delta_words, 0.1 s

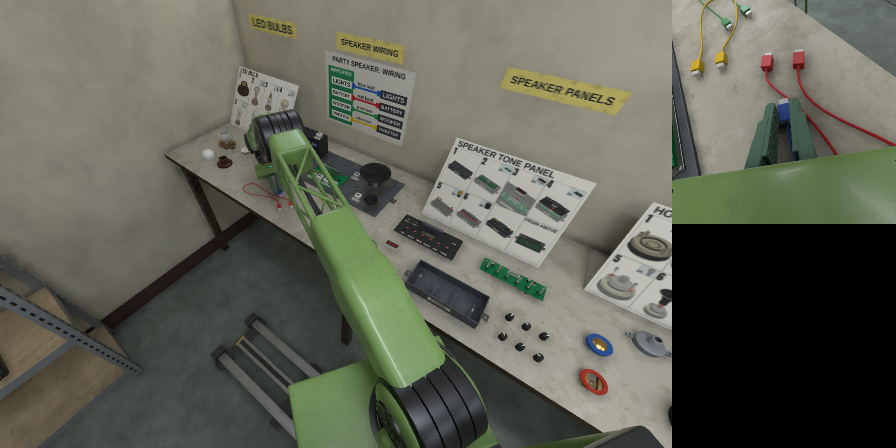R -236 774 885, 41 58 -71, -87 -1 -50, 15. Base. Camera 785, 0 74 68, 100 0 0

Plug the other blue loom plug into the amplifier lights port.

R up 5 tipaway 0 close 15 B500500500
